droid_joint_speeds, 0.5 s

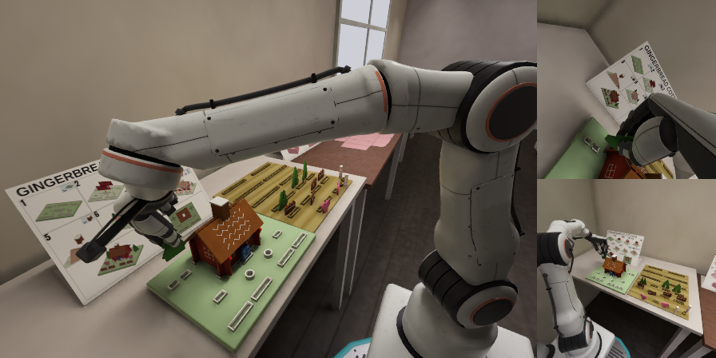R joints -40 10 90 -64 76 24, 596 261 139, 4 -35 -93, 100 2 4, 1, tips 21 55 176, 33 77 178, 9 78 177, -14 60 80, -31 60 72. Torso joints 333. Base. Camera 177 470 482, 51 -73 -46, -83 -56 -5

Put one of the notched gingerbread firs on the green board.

[-0.01, 0.05, 0.19, -0.02, -0.21, 0.28, 1.00, 0.000, 0.000, 0.000, 0.000, 0.000, 0.000, 0.000, 0.000, 0.000, 0.000, 0.002, -0.001, 0.000, 0.000, 0.000, 0.000, 0.000, 0.000, 0.000]
